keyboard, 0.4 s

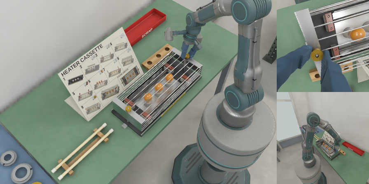R 225 1218 1099, -12 99 -2, -96 -12 -25, 28. Base. Camera 1347, -1 82 58, 100 2 0

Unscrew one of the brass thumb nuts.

> d8 s7 q50 x9
